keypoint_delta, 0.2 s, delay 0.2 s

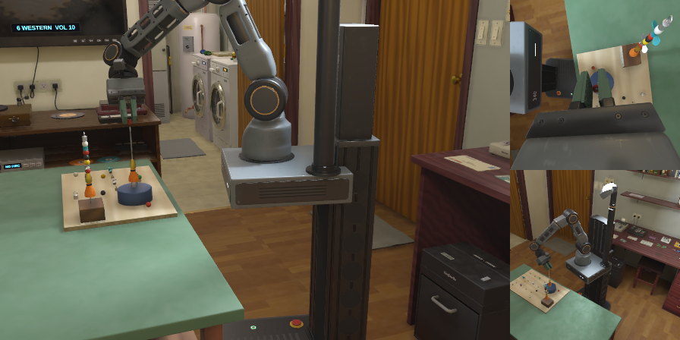R -329 269 1358, 22 74 -63, -94 -1 -34, 13. Base. Camera 516, 0 29 96, 100 0 0

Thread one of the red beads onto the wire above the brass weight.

R500507499496500498504500501
